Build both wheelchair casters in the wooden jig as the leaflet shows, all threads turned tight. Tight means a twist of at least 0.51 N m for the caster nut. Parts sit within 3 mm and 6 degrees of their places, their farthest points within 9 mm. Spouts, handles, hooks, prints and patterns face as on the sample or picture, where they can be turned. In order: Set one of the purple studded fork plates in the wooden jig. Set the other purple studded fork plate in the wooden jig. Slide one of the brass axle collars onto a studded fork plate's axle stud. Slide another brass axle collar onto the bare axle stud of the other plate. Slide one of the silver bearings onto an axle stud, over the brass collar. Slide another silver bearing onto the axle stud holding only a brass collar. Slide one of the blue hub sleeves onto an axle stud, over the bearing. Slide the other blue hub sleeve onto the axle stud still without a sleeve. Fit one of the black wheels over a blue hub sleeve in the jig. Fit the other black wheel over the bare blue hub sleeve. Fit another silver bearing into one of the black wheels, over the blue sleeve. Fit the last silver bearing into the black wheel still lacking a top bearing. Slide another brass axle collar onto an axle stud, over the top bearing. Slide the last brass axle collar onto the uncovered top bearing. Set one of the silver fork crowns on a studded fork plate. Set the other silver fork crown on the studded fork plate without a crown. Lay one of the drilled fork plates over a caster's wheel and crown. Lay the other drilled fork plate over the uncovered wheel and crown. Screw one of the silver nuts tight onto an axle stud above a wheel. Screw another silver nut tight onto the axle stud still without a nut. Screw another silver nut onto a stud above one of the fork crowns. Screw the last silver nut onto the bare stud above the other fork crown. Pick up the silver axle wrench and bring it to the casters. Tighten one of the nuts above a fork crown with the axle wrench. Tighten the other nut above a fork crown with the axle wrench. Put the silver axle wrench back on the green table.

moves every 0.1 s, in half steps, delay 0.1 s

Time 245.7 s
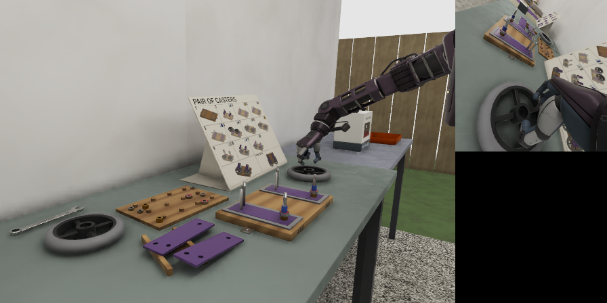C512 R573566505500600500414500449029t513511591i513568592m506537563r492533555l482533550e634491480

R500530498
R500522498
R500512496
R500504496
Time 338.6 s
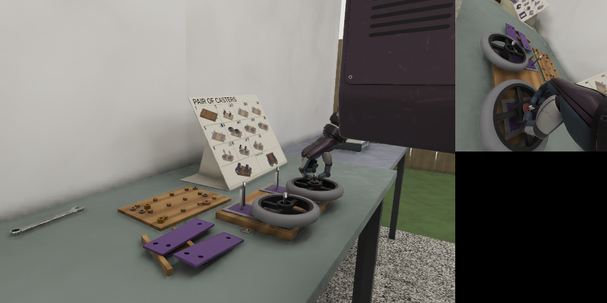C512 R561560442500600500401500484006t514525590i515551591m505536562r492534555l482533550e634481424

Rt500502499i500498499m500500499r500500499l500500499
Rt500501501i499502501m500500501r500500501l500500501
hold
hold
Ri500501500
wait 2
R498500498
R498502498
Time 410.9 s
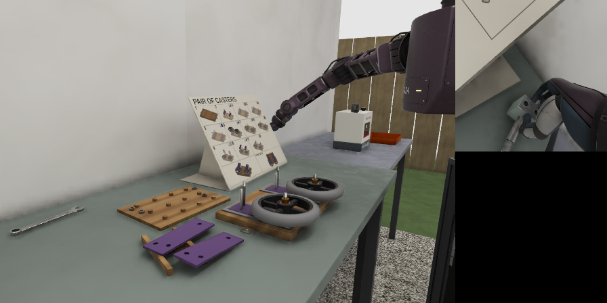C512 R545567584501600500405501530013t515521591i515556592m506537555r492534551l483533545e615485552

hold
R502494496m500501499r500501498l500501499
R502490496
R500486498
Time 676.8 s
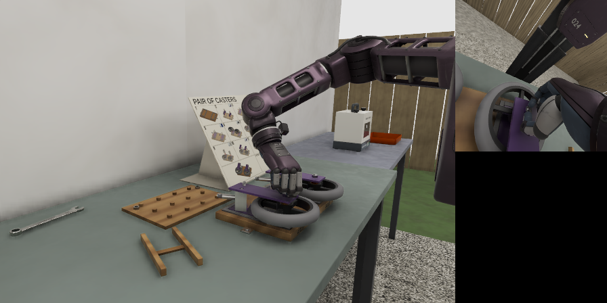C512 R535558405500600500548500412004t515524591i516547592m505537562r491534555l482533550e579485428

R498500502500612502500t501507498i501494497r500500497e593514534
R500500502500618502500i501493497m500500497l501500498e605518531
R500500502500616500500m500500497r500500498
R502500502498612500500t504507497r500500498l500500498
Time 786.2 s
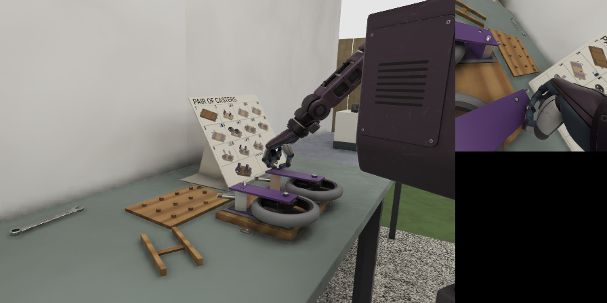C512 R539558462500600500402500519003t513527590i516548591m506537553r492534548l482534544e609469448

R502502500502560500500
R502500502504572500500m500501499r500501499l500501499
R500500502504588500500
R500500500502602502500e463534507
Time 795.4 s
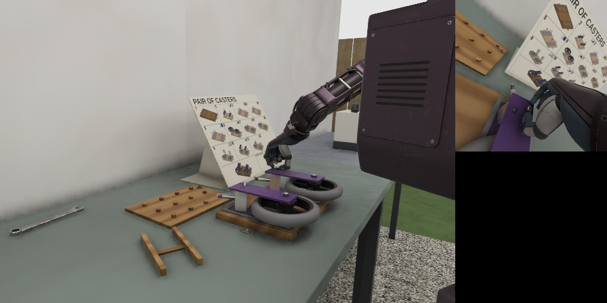C512 R539558462500600501437500577011t515522591i514556592m505536562r492534556l482533550e612480451

R500500498500500500500
R500500498
Rt500505500i501495500
R498498498
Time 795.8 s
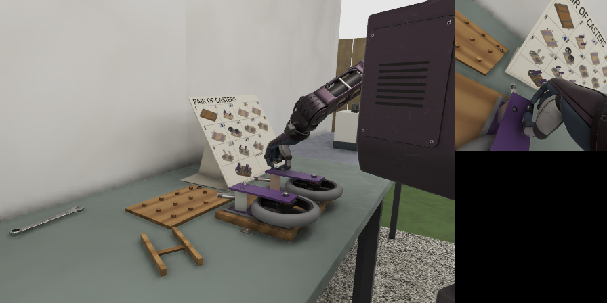C512 R539558462500600500437500577011t515523591i514556592m505536562r492534556l482533550e613480451

R498496498t500504500i501494500
Rt500498500i501494500
R500500498i500494500
Ri500494500
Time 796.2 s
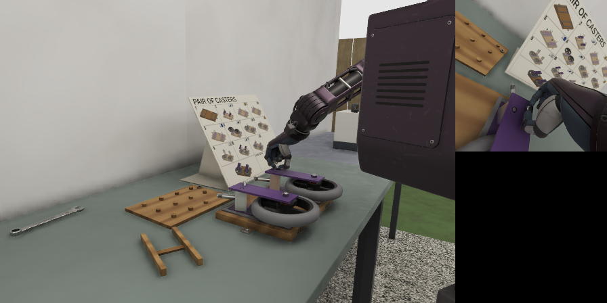C512 R539558462500600500437500577005t514525591i516549592m505536562r492534556l482533550e613480451

R500502496t500503498i500496497r500500499l500500499
Rt500505498i501496496m500500498r500500498l500500498
R499500494500506500500t500507498i501494496l501500498
R500500496500538500500t501506498i501493497m500500497r500500497l501500498
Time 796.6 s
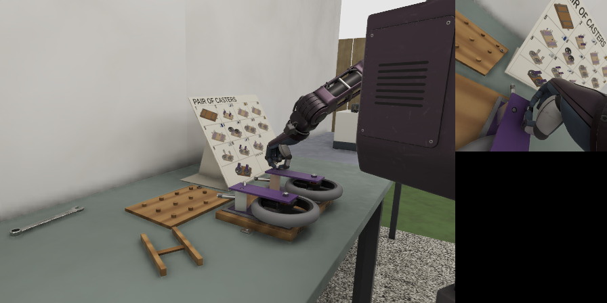C512 R539558462500600500437500578004t514526590i515548592m505536561r492534554l482533549e613480451

R502500496500574500500t501506498m500500497l501500498
R501500494500594500500t502507497i502492496r500500498l500500498e430506498
R499500494500598500500t502508497i502492495m500500497r500500498l500500498e402468485
R499500494500598500500t503509497i502491495r500500498e385442468
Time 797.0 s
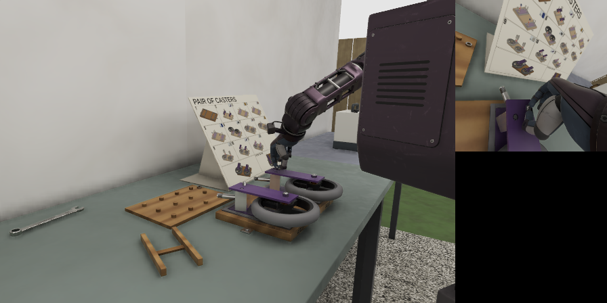C512 R540558461500600499492501600002t513527590i517547592m505536558r492534552l482533546e599479450

R499500494502592500500e399460467
R500500496502562498500t504510496i500489494m500500498r500501498l500501498
Rt505511495i499488493
R498502498500506500500
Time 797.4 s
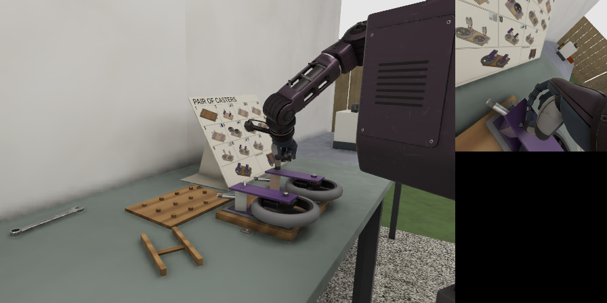C512 R540558461500600500535500594002t511527590i520547592m505536555r492534550l482533545e587474446

R498502498i498488492m500501498r500501498l500501499
hold
Rt504506498i499493496m500500499r500500499
Rt501500500i501499500m500499501r500499501l500499501
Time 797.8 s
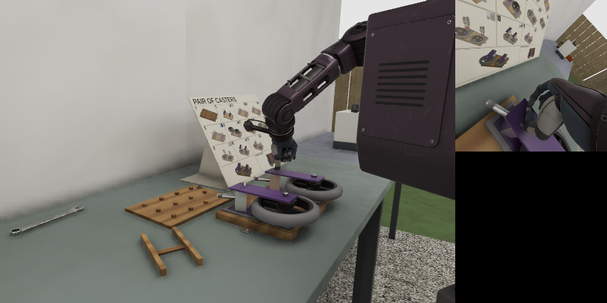C512 R540558461500600500536500593003t511527590i517547592m505537553r492535548l482535543e586474446

Rt500498500i501502500
Rt500495500i502504500r500500501
Rt500490501i501512500m500500503r500500502l500500501
Rt501495500i498511499m500500505l500500503
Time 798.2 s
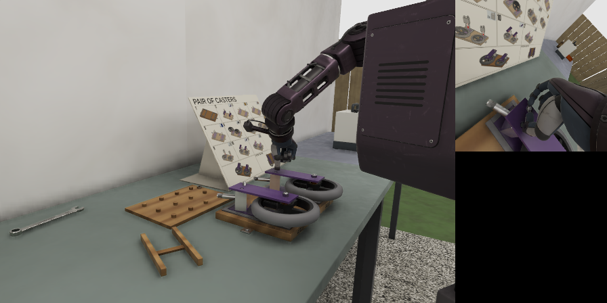C512 R540558461500600500536500593010t511522590i519552592m505536555r492535549l482534545e586475446

Rt502499500i497507499m500500505
Ri497501500m500500505r500500502l500500503
Rt502501500i498499500
Ri498499500m500501502
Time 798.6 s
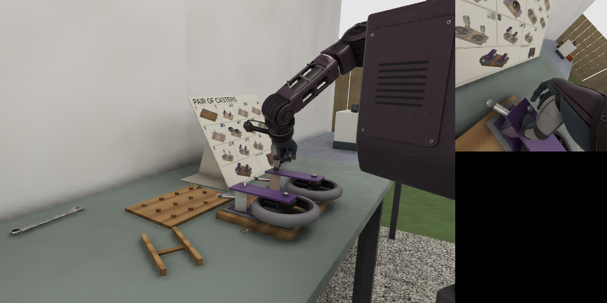C512 R540558461500600500536500593014t513521590i516558592m505536561r492534552l482533548e586475446

Rr500500502l500500501
hold
Rr500499503l501499502
Rt500501500i500499500
R500496498
R500490498
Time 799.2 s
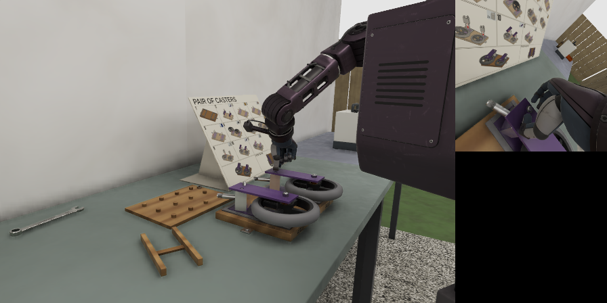C512 R540558461500600500536500593014t514521590i514558592m505537562r492534555l482533550e586475446

R500478496e495474490
R498466496e492454483
R498450498500498500500e503450484
R496438502500492498500
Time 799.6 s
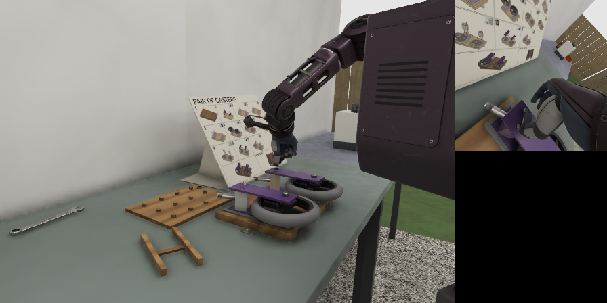C512 R540554461500600500536500593013t514521590i514557592m505537562r492533555l482532550e585470444

R495442512500482496500
R490456523499472494500
R487476531499460492500
R483490538499450490500
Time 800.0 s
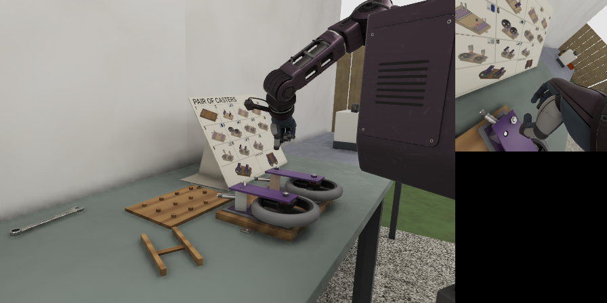C512 R539543464502600500525500597013t514521590i514557592m505537562r492533555l482532550e589462443

R482498542499446490500
R482502542501446490500
R485514535501452492500e524532518
R487526529501460492500e522546522
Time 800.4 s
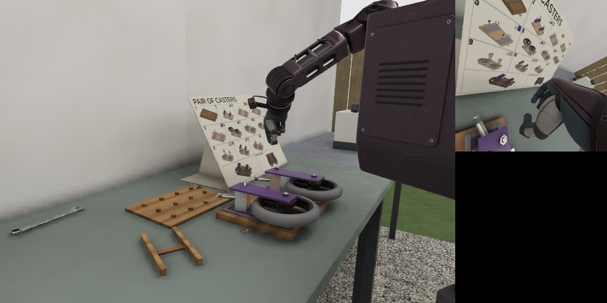C512 R536542472509600501488500599013t514521590i514557592m505537562r492533555l482532550e594464445

R492538519502474496500e514552521
R495542509502486498500e505542514
R498528500
hold
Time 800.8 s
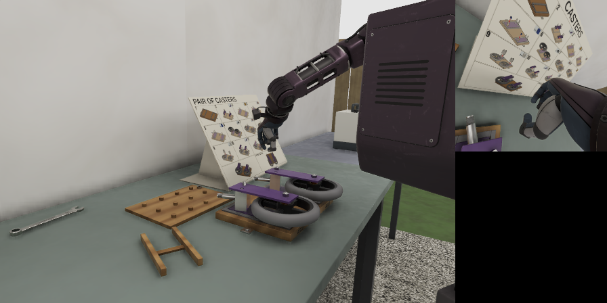C512 R534549477513599504467500595013t514521590i514557592m505537562r492533555l482532550e596473448

hold
hold
hold
B499501505
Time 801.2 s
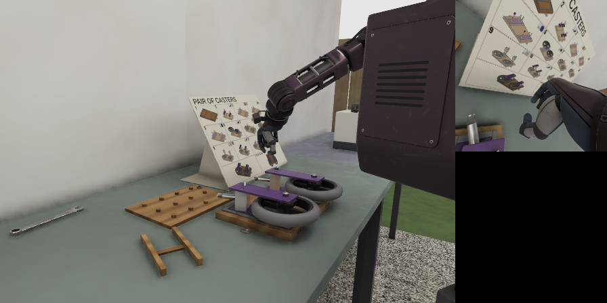C512 R534551477513599504467500594013t514521590i514557592m505537562r492533555l482532550e596474449

B498505518
B496510536
B494515551
B492517559
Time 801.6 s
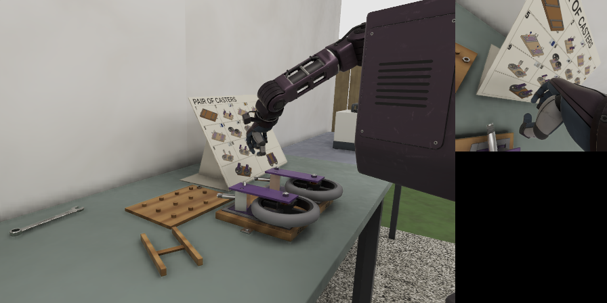C512 R522551471512599505460500592013t514521590i514557592m505537562r492533555l482532550e589474448

B492516559
B493514553
R504500500 B495511540
B497506522
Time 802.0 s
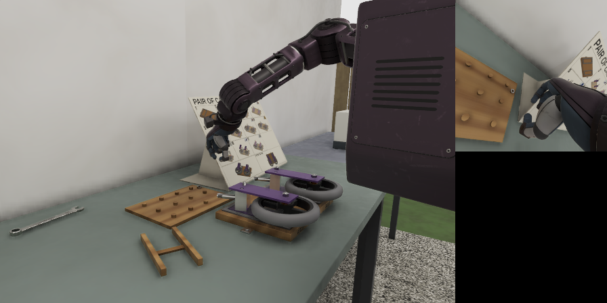C512 R496551453511599507445500584013t514521590i514557592m505537562r492533555l482532550e566474441

hold
hold
hold
hold
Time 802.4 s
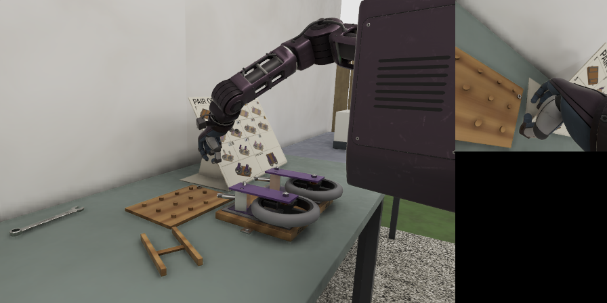C512 R493551451511599508443500582013t514521590i514557592m505537562r492533555l482532550e561474439

hold
R496502500502494500500
R493508507502486498500e509520509
R487518517504474496500e509534513
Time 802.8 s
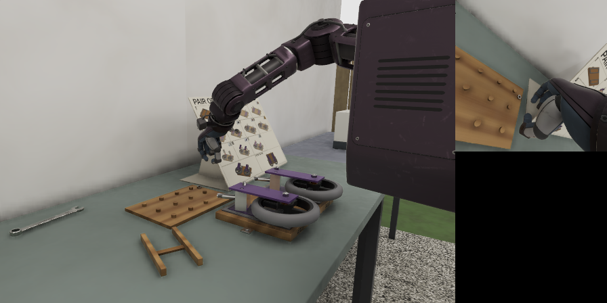C512 R493551451511599508441500581013t514521590i514557592m505537562r492533555l482532550e561475440

R482526524505462493500
R477532530508452495500
R473534531508448495500
R473534533508448495500e503544508
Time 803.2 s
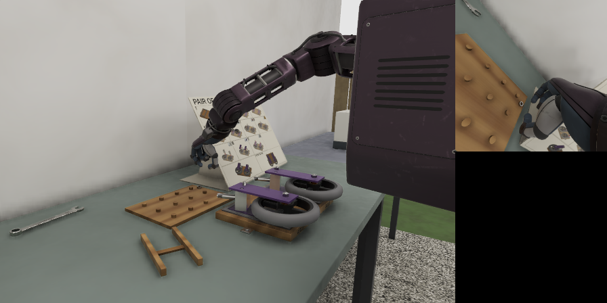C512 R489557457512598515421500561013t514521590i514557592m505537562r492533555l482532550e562481442

R475532530508450495500
R480528528508456497500
R484522520508466499500
R491512509504480500500e502520502
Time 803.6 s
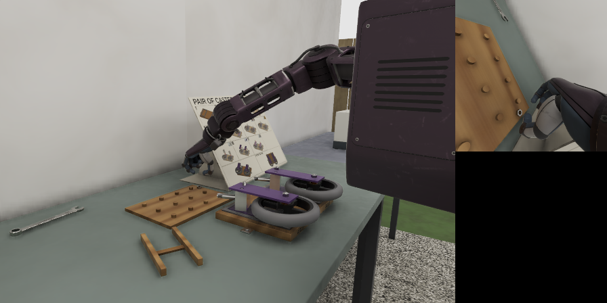C512 R484564464508597524405500532013t514521590i514557592m505537562r492533555l482532550e562488443

hold
hold
hold
hold
hold
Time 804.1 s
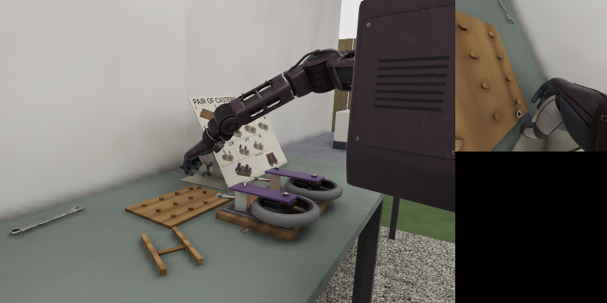C512 R483565465507597525404500526013t514521590i514557592m505537562r492533555l482532550e562491443

hold
hold
R500498500
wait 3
R500504498500504500500
R500510500498508502500
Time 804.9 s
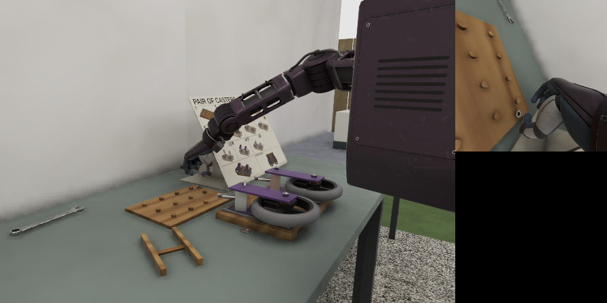C512 R483565465507597525404500527013t514521590i514557592m505537562r492533555l482532550e562491443

R500522504496512502500
R503530508496514502500
R503536508498510500500
R503532506498506500500
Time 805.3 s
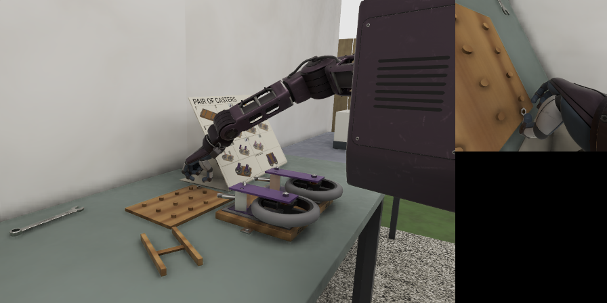C512 R484570467508597522406500535013t514521590i514557592m505537562r492533555l482532550e561495443

R502526502
R502516502
R500508500
hold
